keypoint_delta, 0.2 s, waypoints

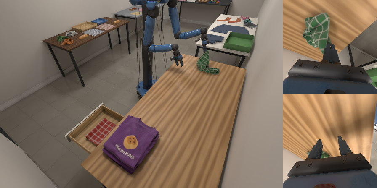R 404 895 1420, 35 94 -4, -62 26 74, 52. L 714 811 1581, 23 96 -18, 29 11 95, 2. Base. Camera 1798, -3 68 73, 100 4 0

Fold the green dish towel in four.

R495504497506496499507497511 L488486500507496488514494496 B500500500
